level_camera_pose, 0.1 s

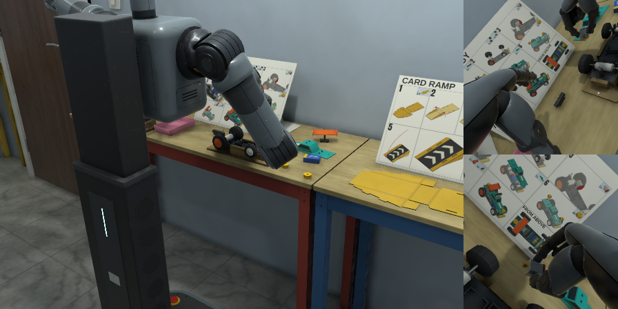R 72 574 1562, 1 100 6, 46 -5 88, 8, tips 16 28 123, 25 61 125, 6 45 63, -14 42 56. L -167 523 1664, 0 100 2, -92 1 -40, 96, tips 19 26 116, 31 -128 111, 6 -133 117, -21 -134 106. Base. Camera 673, -2 41 91, 100 4 0
R518643641501600506546495588008t500500500i500500500m500500500r500500500 L458631666500600502408501460096t500500500i500500500m500500500r500500500 B500500500

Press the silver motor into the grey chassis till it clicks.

R509641633502600504562496578000t507526491i498476489 Lt500502499i500501501
